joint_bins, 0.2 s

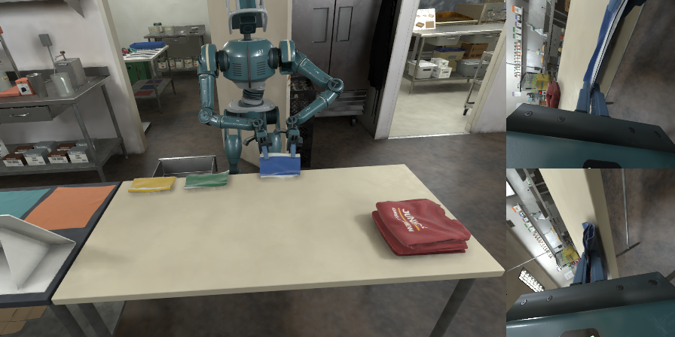R joints 36 5 -72 82 -28 -62 -6, 552 59 849, 91 12 -40, -41 7 -91, 4. L joints 54 47 -95 103 -20 -52 18, 553 183 851, 90 -11 -41, -42 -7 -90, 5. Torso joints 423. Base. Camera 1707 -5 1524, -85 0 -53, 3 100 -5

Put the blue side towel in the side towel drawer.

134 130 139 148 170 107 98 0 149 136 125 147 186 124 97 0 128 128 128 128
